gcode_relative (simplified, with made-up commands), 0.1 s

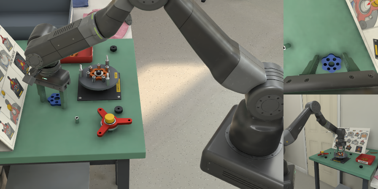R 641 211 853, 0 0 -100, 99 16 0, 65. Base. Camera -81 912 1705, 38 -66 -64, -85 -52 3

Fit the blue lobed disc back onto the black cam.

G91 G1 X0.2 Y-0.5 Z-0.1 A0.0 B0.0 C0.0 S46.5
